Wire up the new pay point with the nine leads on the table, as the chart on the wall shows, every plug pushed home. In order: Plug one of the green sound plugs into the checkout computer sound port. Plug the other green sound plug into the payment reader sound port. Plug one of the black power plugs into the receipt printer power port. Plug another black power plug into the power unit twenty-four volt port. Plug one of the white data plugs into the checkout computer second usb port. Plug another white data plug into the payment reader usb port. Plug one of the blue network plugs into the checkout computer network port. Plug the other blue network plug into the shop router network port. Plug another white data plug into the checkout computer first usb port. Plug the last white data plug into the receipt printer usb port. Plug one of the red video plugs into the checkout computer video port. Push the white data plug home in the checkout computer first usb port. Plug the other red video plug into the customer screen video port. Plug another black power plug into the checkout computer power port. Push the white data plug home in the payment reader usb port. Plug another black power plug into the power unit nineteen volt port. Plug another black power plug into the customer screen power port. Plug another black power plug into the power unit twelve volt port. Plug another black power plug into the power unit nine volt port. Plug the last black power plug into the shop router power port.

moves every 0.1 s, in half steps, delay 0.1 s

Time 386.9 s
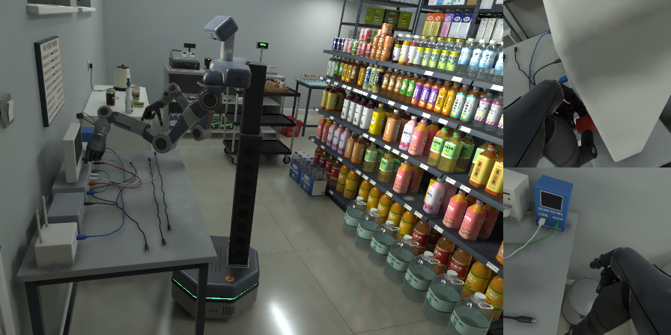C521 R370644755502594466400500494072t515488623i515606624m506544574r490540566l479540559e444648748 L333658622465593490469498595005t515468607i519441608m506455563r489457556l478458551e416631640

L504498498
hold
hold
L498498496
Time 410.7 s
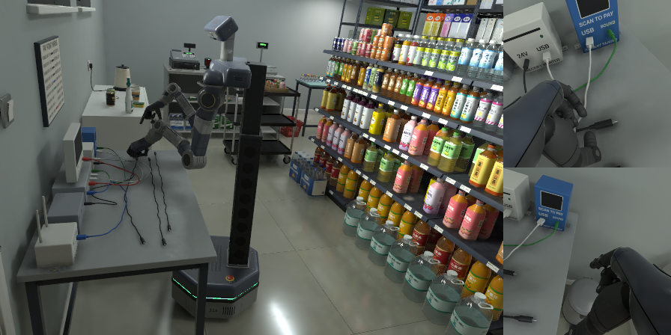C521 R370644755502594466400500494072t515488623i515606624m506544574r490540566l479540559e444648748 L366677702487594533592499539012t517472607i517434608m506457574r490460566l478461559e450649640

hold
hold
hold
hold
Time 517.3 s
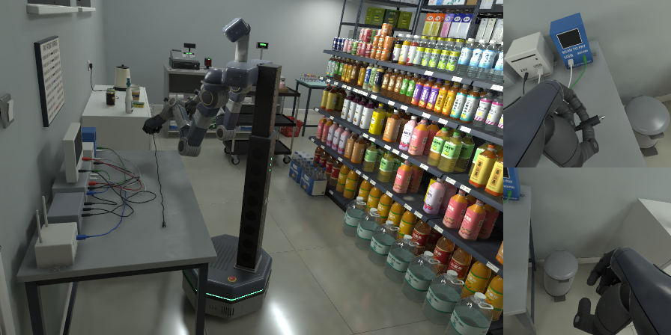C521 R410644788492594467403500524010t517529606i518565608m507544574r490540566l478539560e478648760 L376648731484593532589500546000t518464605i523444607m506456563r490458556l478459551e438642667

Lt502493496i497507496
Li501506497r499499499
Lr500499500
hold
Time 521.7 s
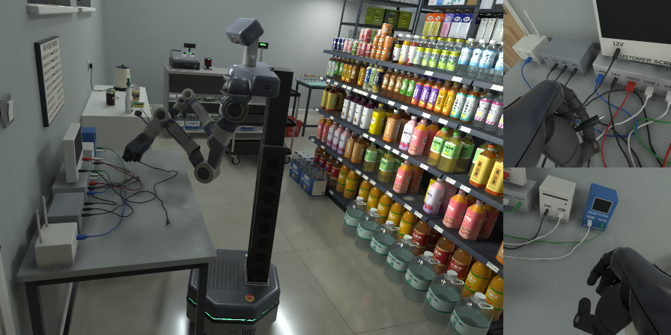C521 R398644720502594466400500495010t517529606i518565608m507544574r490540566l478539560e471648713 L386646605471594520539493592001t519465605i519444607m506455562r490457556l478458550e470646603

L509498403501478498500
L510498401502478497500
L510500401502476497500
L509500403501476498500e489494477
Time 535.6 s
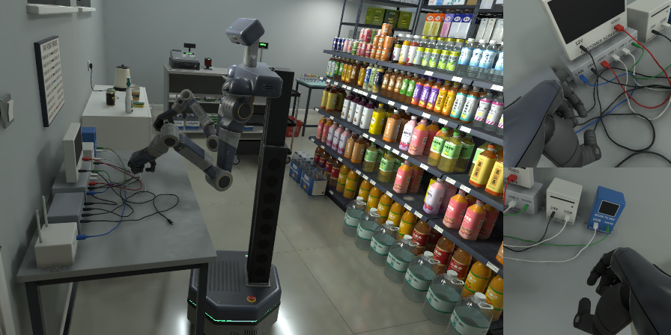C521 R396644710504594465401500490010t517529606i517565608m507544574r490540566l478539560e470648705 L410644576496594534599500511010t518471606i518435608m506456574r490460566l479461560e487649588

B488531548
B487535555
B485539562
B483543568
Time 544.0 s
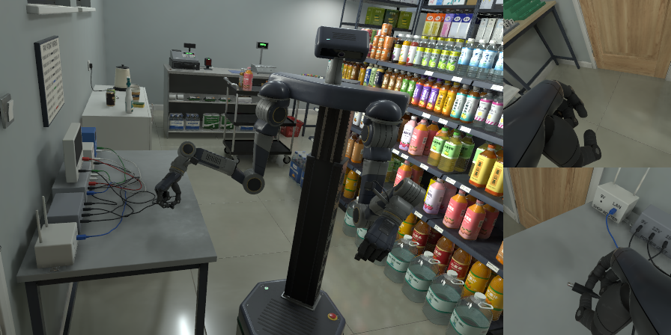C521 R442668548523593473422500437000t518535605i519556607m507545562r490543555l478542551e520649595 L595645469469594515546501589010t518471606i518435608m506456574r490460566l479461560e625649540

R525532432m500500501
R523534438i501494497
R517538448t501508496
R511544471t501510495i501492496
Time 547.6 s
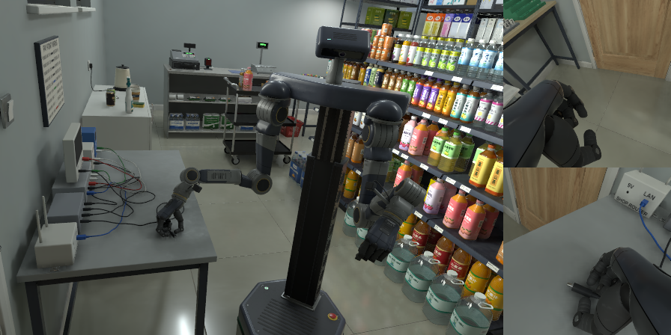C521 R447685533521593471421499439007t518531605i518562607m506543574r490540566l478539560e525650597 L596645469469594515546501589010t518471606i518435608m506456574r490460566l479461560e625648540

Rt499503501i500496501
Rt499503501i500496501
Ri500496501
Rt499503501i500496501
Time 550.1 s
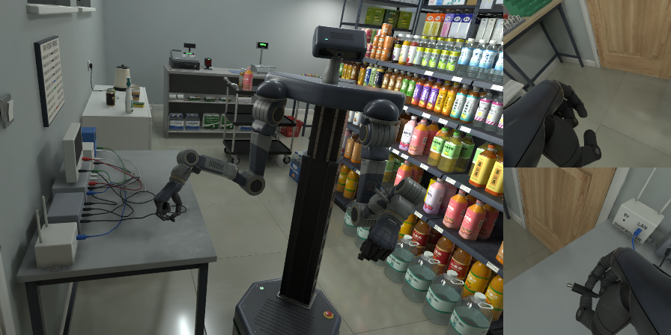C521 R445665522524593473426500433000t518535606i519556608m506545563r490543556l478542550e510649588 L598645471468594513538501592010t518471606i518435608m506456574r490460566l479461560e619648546

B519453567
B520451571
B520451572
B520453569
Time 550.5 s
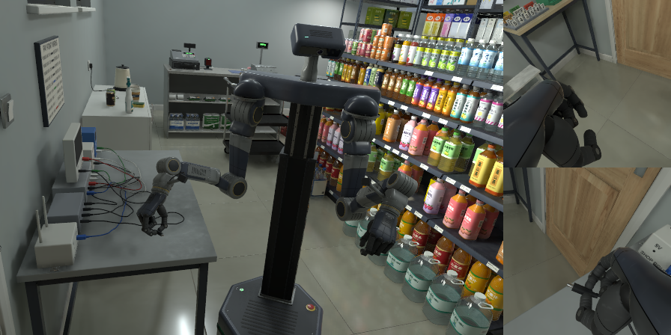C521 R440665497529593479441500419000t518535606i519556608m506545563r490543556l478542550e491649573 L600645478466594506519500598010t518471606i518435608m506456574r490460566l479461560e607648555

B518456563
B515462554
B511470544
B508479530
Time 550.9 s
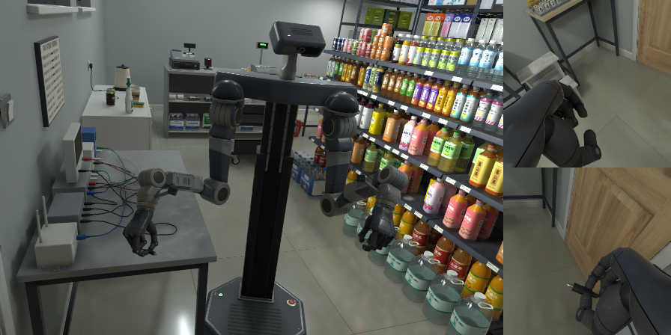C521 R441666473533593485457500410000t518535606i519556608m506545563r490543556l478542550e479649559 L602645483466594500500500600010t518471606i518435608m506456574r490460566l479461560e596649561

B504489515
hold
hold
hold
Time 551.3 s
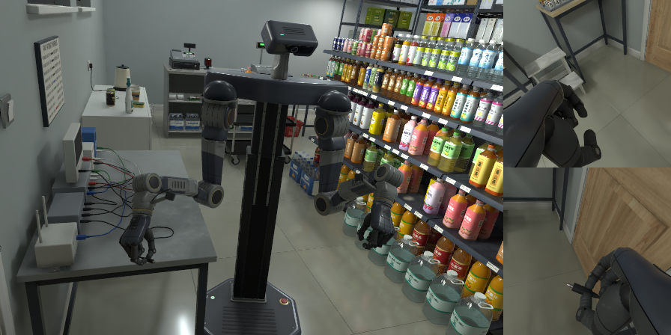C521 R443665468533593486461500408000t518535606i519556608m506545563r490543556l478542550e477649556 L603645485466594498496501600010t518471606i518435608m506456574r490460566l479461560e594649561

hold
hold
R489500509500514500500
R480498518500530500500
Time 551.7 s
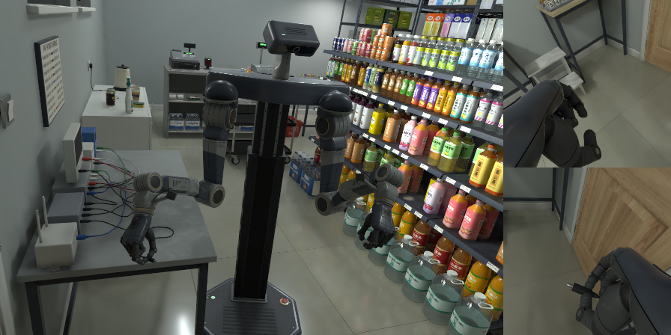C521 R442665468533593485459500409000t518535606i519556608m506545563r490543556l478542550e477649557 L603645485466594498496500600010t518471606i518435608m506456574r490460566l479461560e594649561

R479498522500536500500
R479498519500536500500
R476500520501536498500
R476500520503536500500
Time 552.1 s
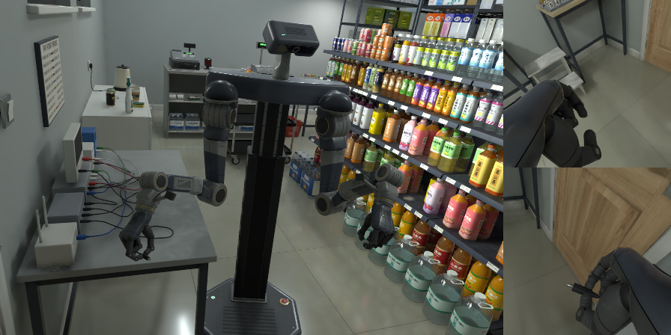C521 R437665472528593477437500423000t518535606i519556608m506545563r490543556l478542550e480650563 L603645485466594498496501600010t518471606i518435608m506456574r490460566l479461560e594649561

R477500518502536501500
R479500519500536500500
R479500519500536500500t502508496
R479498519502536501500
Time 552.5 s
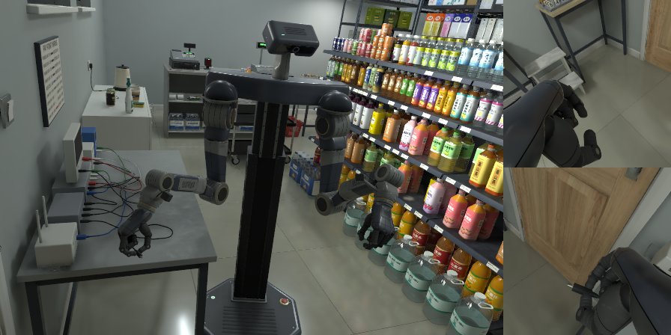C521 R432665475522593471418501443000t518535606i519556608m506545563r490543556l478542550e481650566 L603645485466594498496500600010t518471606i518435608m506456574r490460566l479461560e594649561

R479498519503536500500
R479500519501534498500
R477500518500534500500
R477498518502536501500
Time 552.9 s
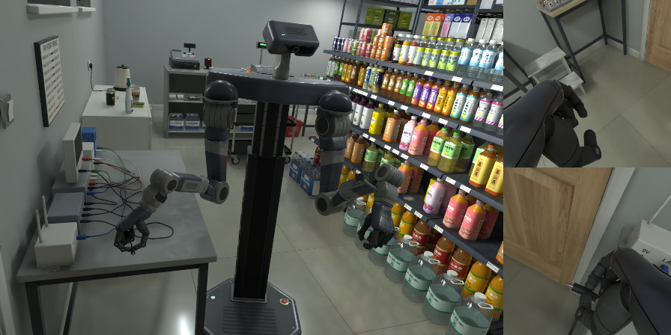C521 R427665479514594467406502467000t519535606i519556608m506545563r490543556l478542550e481650567 L603645485466594498496500600010t518471606i518435608m506456574r490460566l479461560e594649561

R480498518501536498500
R480500518501536498500
R477500518503536500500
R477500518502534501500
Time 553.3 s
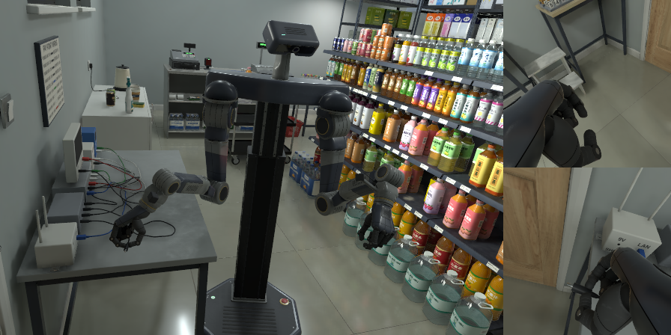C521 R422665482505594466400503494000t519535606i519556608m506545563r490543556l478542550e481650564 L603645485466594498496500600010t518471606i518435608m506456574r490460566l479461560e594649561

R478500516500534500500
R480502518501536498500
R479502519503536500500
R477502518503536500500
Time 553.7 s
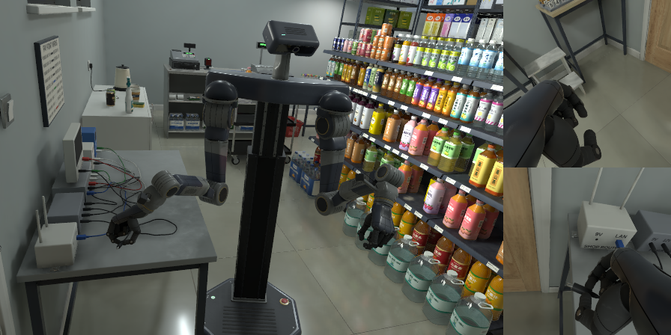C521 R417666486496594466402503521000t519535606i519556608m506545563r490543556l478542550e480649560 L603645485466594498496501600010t518471606i518435608m506456574r490460566l479461560e594649561

R478502516500536500500
R478504516500536500500
R478504516503536500500
R477502518503536500500
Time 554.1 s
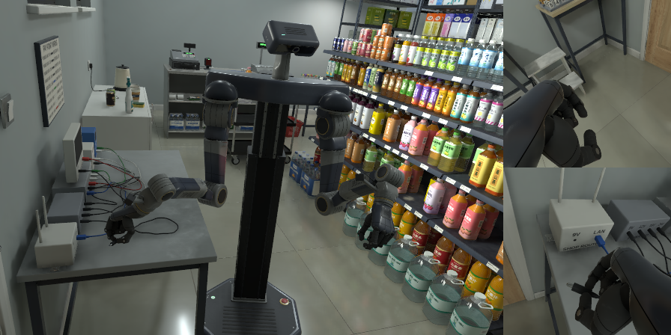C521 R411667490487594469412503547000t519535606i519556608m506545563r490543556l478542550e479648554 L603645485466594498496501600010t518471606i518435608m506456574r490460566l479461560e594649561

R477502518500536500500
R478504516500534500500
R481504513503534500500
R482506512503536500500
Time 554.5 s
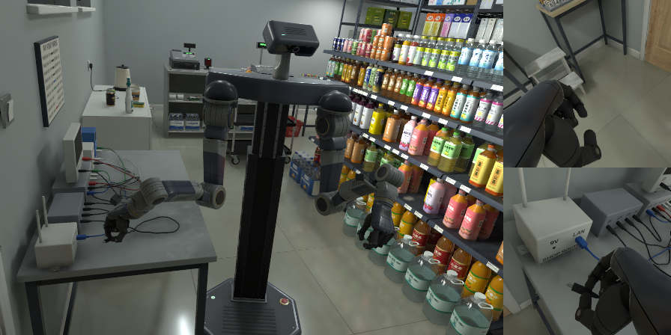C521 R406668493480595475427503569000t519535606i519556608m506545563r490543556l478542550e478646547 L603645485466594498496501600010t518471606i518435608m506456574r490460566l479461560e594649561

R486510505500536500500
R490514500500536500500
R493516500501536498500
R494516498501534498500
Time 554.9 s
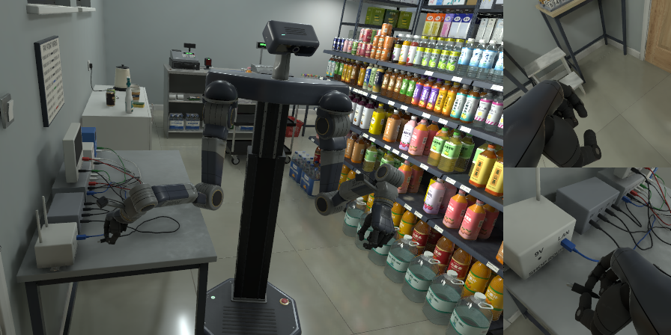C521 R403670494474595482449502586000t519535606i519556608m506545563r490543556l478542550e476643538 L603645485466594498496501600010t518471606i518435608m506456574r490460566l479461560e594649561

R492516497500534500500
R494514498502534501500
R496508499501520498500
R499502502500506500500
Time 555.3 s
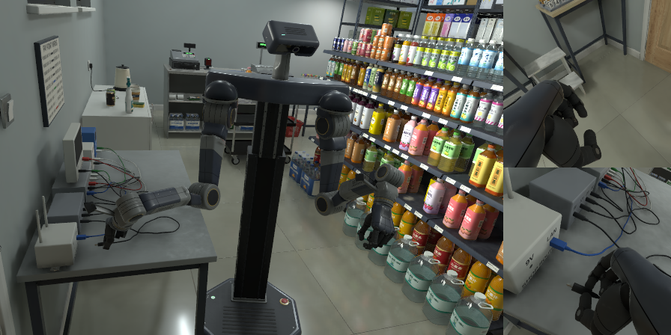C521 R402674493471595490472501596000t519535606i519556608m506545563r490543556l478542550e473639531 L603645485466594498496501600010t518471606i518435608m506456574r490460566l479461560e594649561

hold
R502498501
hold
R497500500
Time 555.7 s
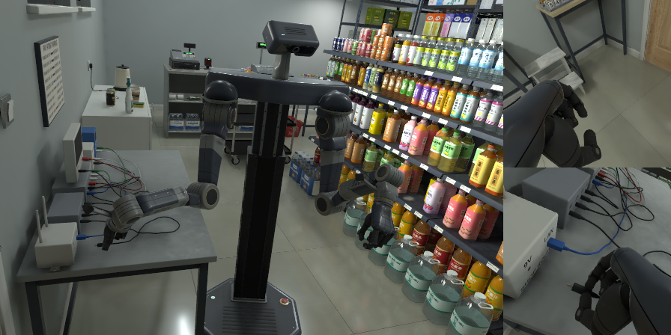C521 R402674493470595490473501596000t519535606i519556608m506545563r490543556l478542550e473639531 L603645485466594498496501600010t518471606i518435608m506456574r490460566l479461560e594649561

R478504496499498502500
R457506491498496506500
R453506491498494506500
R457504491496496505500t501509496i502491495
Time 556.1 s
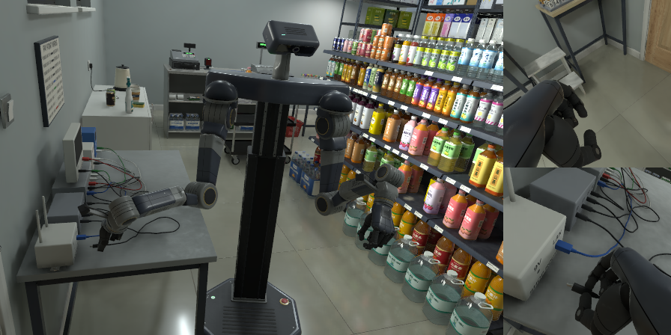C521 R395675492468594489471501596000t519535606i519556608m506545563r490543556l478542550e470637529 L603645485466594498496500600010t518471606i518435608m506456574r490460566l479461560e594649561

R466502493498498503500t502508496i502492495
R476500495t501508496
R488498499
hold
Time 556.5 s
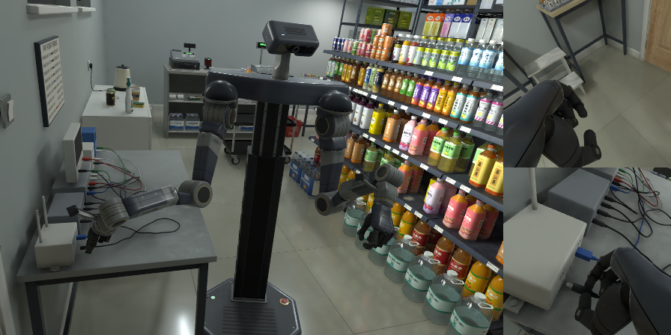C521 R389676490467594488469502595000t519535606i519556608m506545563r490543556l478542550e467635527 L603645485466594498496501600010t518471606i518435608m506456574r490460566l479461560e594649561

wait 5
R502498501
hold
hold
hold
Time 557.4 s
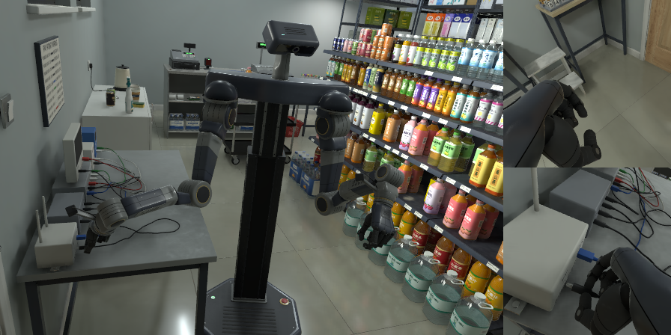C521 R389676490467594488469502595000t519535606i520556608m506545563r490543556l478542550e467635527 L603645485466594498496500600010t518471606i518435608m506456574r490460566l479461560e594649561

R499498502500504497500
R496498502500508497500
R496498502
R496498502
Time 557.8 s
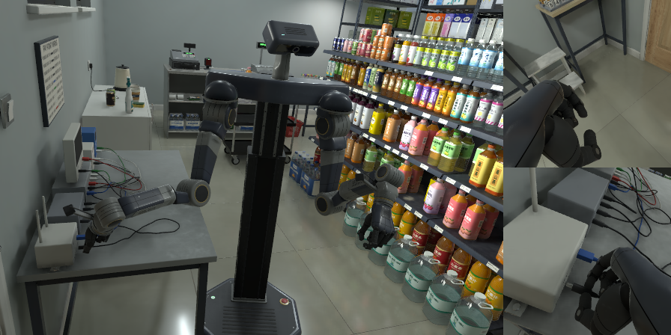C521 R388676490468594489473502596000t519535606i520556608m506545563r490543556l478542550e466634526 L603645485466594498496500600010t518471606i518435608m506456574r490460566l479461560e594649561

R494498501
R496498499
R496498499
R493498500
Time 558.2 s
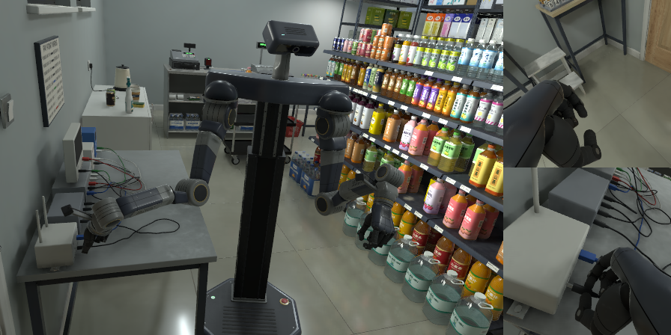C521 R387676490468594489473502596000t518535606i519556608m506545563r490543556l478542550e465633525 L603645485466594498496501600010t518471606i518435608m506456574r490460566l479461560e594649561

R491498499t502509496i501491494
R491498499t503511495i502489493
R491498499t503513494i502488492
Rt503515492i503486491
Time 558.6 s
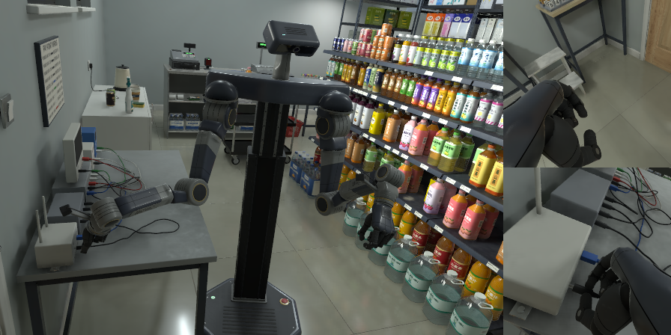C521 R386676489468594489473502596000t518535606i519556607m506545563r490543556l478542550e464633525 L603645485466594498496501600010t518471606i518435608m506456574r490460566l479461560e594649561

Rt504517491i504485490
Rt504518489i504483488
Rt505521487i505480486
R493500500t505526481i506476480
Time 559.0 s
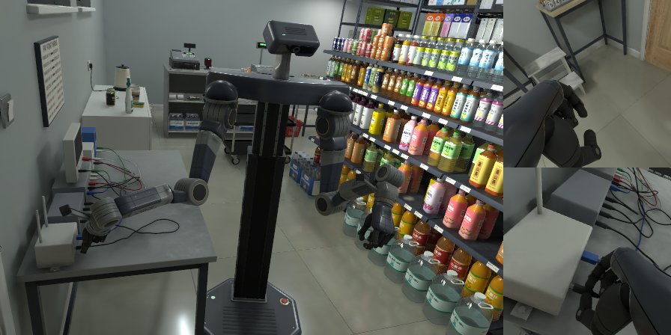C521 R386676489468594489473502596000t518536606i519556607m506545563r490543556l478542550e464633525 L603645485466594498496500600010t518471606i518435608m506456574r490460566l479461560e594649561

R490500497t505527480
R487498498t506528480i507474479
R484496496i507474478
R481496496t506528480
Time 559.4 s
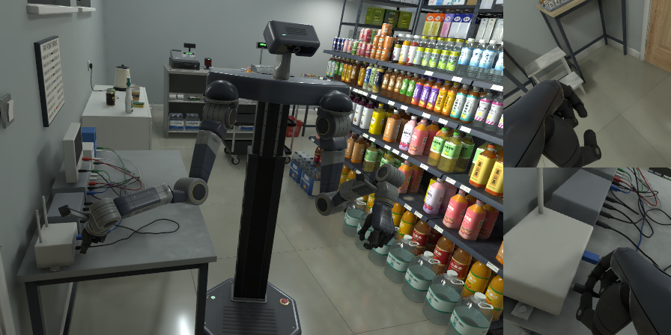C521 R386676489468594489473502596000t518537606i518557608m506545563r490543556l478542550e463632524 L603645485465594498496501600010t518471606i518435608m506456574r490460566l479461560e594649561

R479498495
R479498495t505527479
R482496497
R482496497
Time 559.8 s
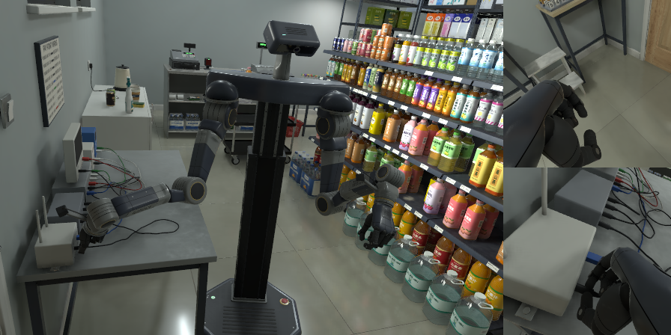C521 R384676489468594489473502596000t517537606i518557608m506545563r490543556l478542550e462631523 L603645485465594498496501600010t518471606i518435608m506456574r490460566l479461560e594649561

hold
hold
R493498500
R502498504
R504498505
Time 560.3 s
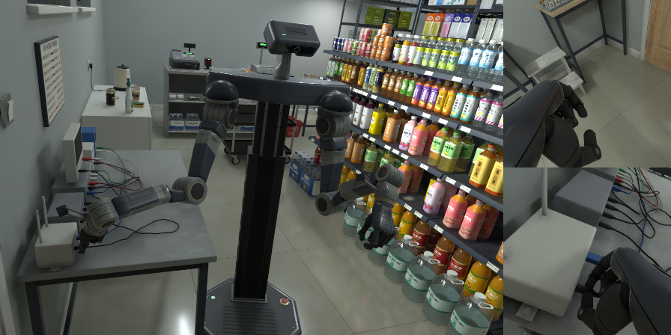C521 R384676489467594489473502596000t517537606i518557608m506545563r490543556l478542550e463632524 L603645485466594498496500600010t518471606i518435608m506456574r490460566l479461560e594649561

R505498506
R505498506
hold
hold
R498498503
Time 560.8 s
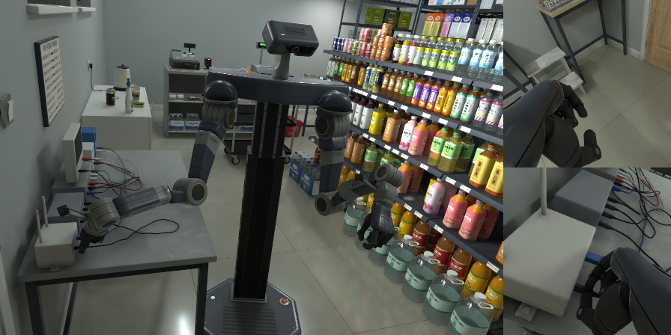C521 R385676489467594489472502596000t518537606i518557608m506545563r490543556l478542550e464632524 L603645484466594498496500600010t518471606i518435608m506456574r490460566l479461560e594649561

R492498501t503522484i505478484
Rt501508496i502491496
R493498500t500499500i500501500
Rt501498500i500502500
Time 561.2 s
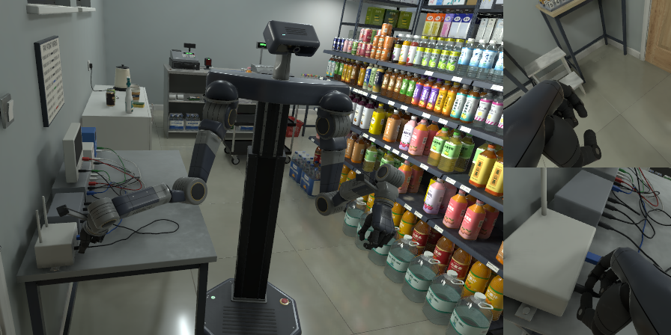C521 R385675489468594489473502596000t517536606i519557609m506545563r490543556l478542550e463631524 L603645485465594498496501600010t518471606i518435608m506456574r490460566l479461560e594649561

Rt501497500i499503500
Rt501496500i499504499
Rt500493500i499507499m500499505r500498504l500498504
Ri500505499m500498507r500499503l500499503
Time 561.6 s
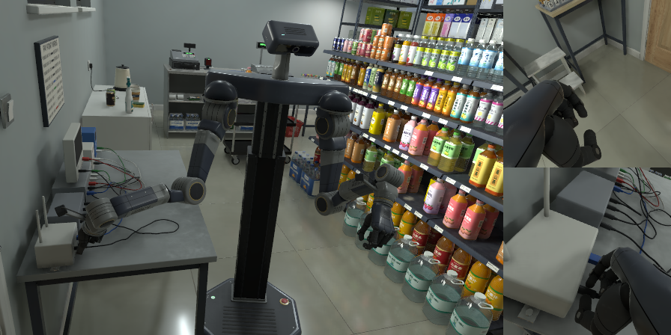C521 R383676488468594489473502596007t518531606i518562608m506544564r490543557l478541551e462631524 L603645485466594498496500600010t518471606i518435608m506456574r490460566l479461560e594649561

Rt500498500i500502500m500499508r500498507l501498506
Rm500500506r500499504l501499502
R502496504m500501504r500500504l500500502
R506484505r500500502l500500502
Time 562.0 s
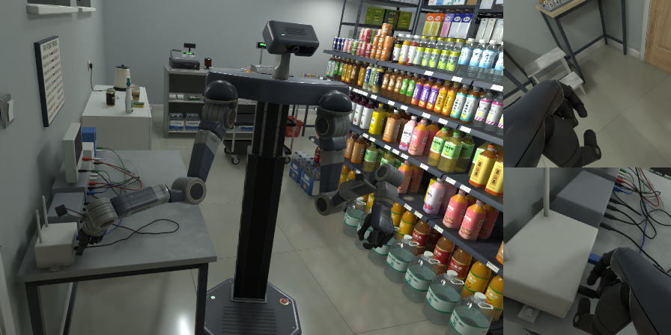C521 R384675489468594489473502596010t518529606i518565608m506543573r490541563l478540556e463631524 L603645485466594498496500600010t518471606i518435608m506456574r490460566l479461560e594649561

R514472505r500500502
R521466508m500500501r500500502
R527468510r500500502l500500502
R520480507r500499501
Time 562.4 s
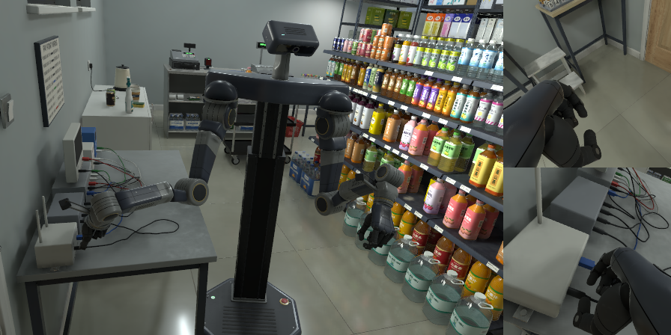C521 R388669490468594489473502596010t518530606i518565608m506543574r490541565l478539558e466633525 L603645485466594498496500600010t518471606i518435608m506456574r490460566l479461560e594649561

R506492505r500499501
R500498503l501500501
hold
R503496502
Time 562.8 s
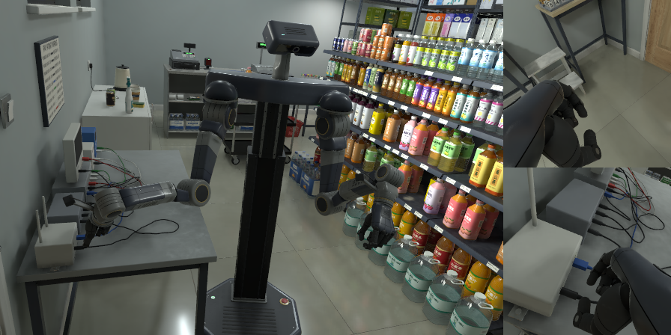C521 R389668490468594489473502596009t518530606i518565608m506543574r490540566l479539560e466633525 L603645485466594498496500600010t518471606i518435608m506456574r490460566l479461560e594649561

R521486505500496500500
R539478511500490500500
R543480509500480500500
R538484502500470500500
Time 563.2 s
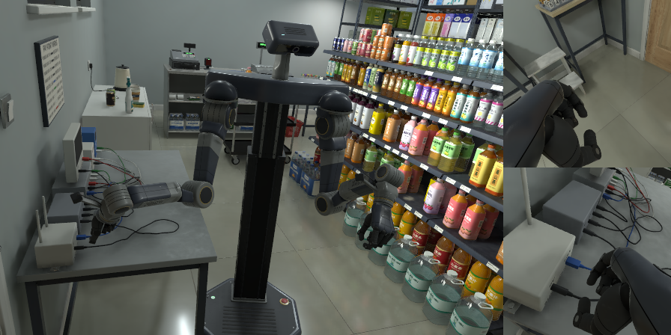C521 R395665491469594486465502594010t518530606i518565608m506543574r490540566l479539560e471637529 L603645485466594498496500600010t518471606i518435608m506456574r490460566l479461560e594649561

R533488499500464500500
R533490499500464500500
R533490499500464500500
R532488496500462500500
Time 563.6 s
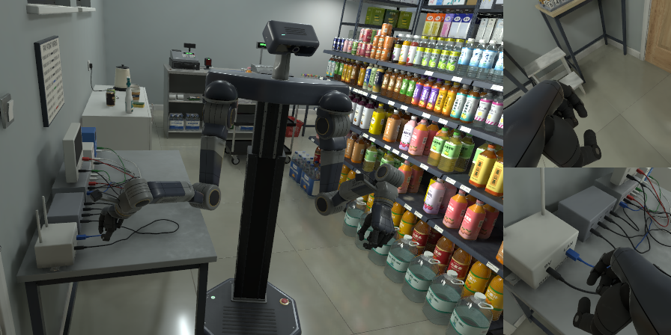C521 R403663490473594478441502581010t518529606i518565608m506543574r490540566l479539560e476643539 L603645485466594498496500600010t518471606i518435608m506456574r490460566l479461560e594649561

R532488496500462500500
R531490498500462500500
R531490498500462500500
R531490498500464500500
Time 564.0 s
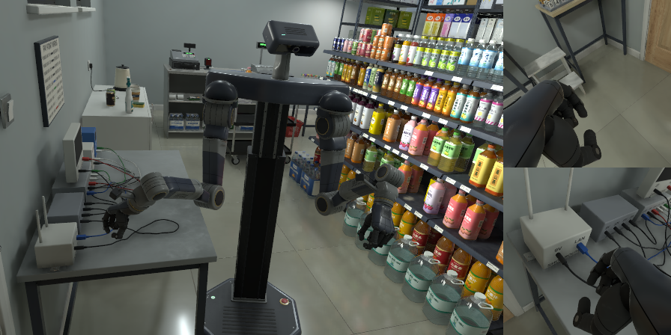C521 R410660489481594472420502560010t518529606i518565608m506543574r490540566l479539560e479647548 L603645485466594498496500600010t518471606i518435608m506456574r490460566l479461560e594649561

R531490498499464502500
R532490496499462502500
R532490496500462500500
R531490498500464500500
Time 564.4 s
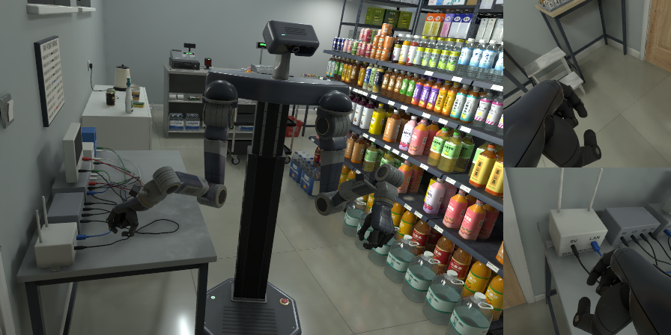C521 R417658488489594467406501535010t518529606i518565608m506543574r490540566l479539560e480649556 L603645485466594498496500600010t518471606i518435608m506456574r490460566l479461560e594649561

R531490498500462500500
R532488496500462500500
R531488498500462500500
R531490498500462500500
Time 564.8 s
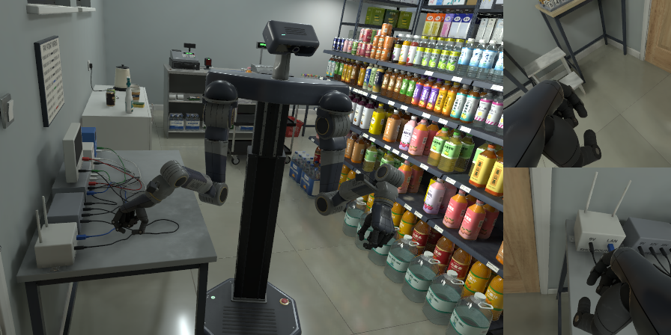C521 R425656487498594466400501507010t518529606i518565608m506543574r490540566l479539560e481650563 L603645485466594498496500600010t518471606i518435608m506456574r490460566l479461560e594649561

R530490497500464500500
R531490495500464500500
R531490495500462500500
R532490496500462500500
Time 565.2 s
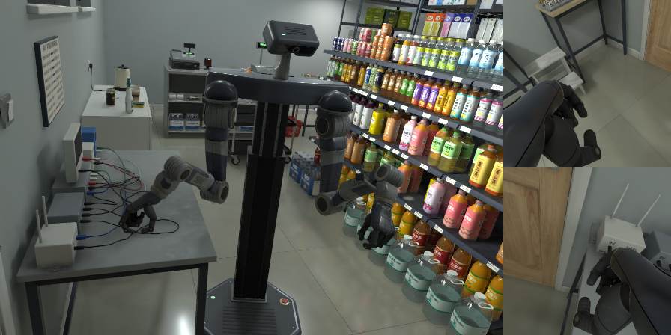C521 R432654485508594467402501478010t518529606i518565608m506543574r490540566l479539560e481650568 L603645485466594498496500600010t518471606i518435608m506456574r490460566l479461560e594649561

R531488498498464499500
R530490497498464499500
R531490495500462500500
R531488495500462500500
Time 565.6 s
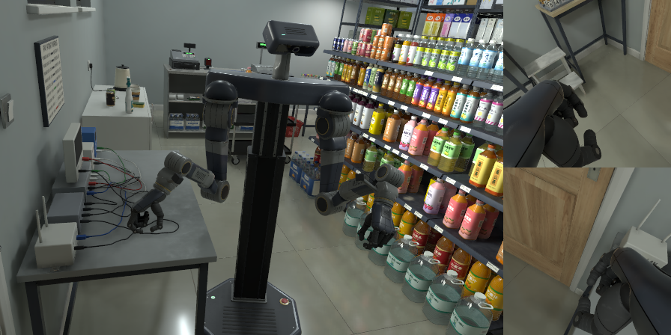C521 R439652484517594471412501452010t518529606i518565608m506543574r490540566l479539560e481650570 L603645485466594498496500600010t518471606i518435608m506456574r490460566l479461560e594649561

R531488495498462499500
R531490495498462499500
R531490495500462500500
R531490495500462500500
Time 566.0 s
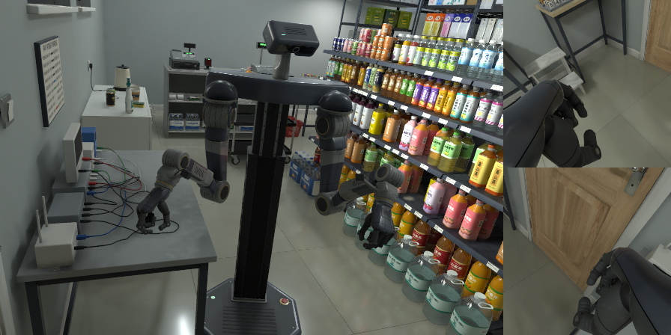C521 R447650483525594476430500429010t518529606i518565608m506543574r490540566l479539560e481650568 L603645485466594498496500600010t518471606i518435608m506456574r490460566l479461560e594649561

R534490495498464499500
R534490495498464499500
R531488495500462500500
R531488495500462500500
